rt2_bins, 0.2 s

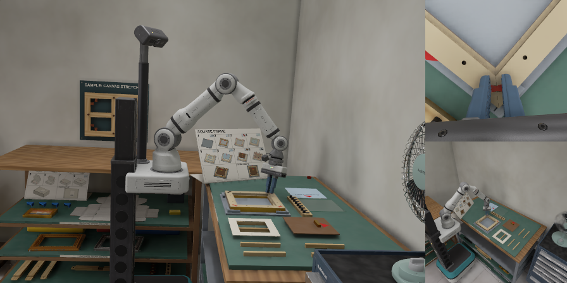R 538 -217 59, -17 -16 -97, -68 73 0, 13. Base. Camera 60 -1975 567, 11 98 -16, 99 -10 5

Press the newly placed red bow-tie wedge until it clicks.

0 137 140 145 132 125 120 195 128 128 128
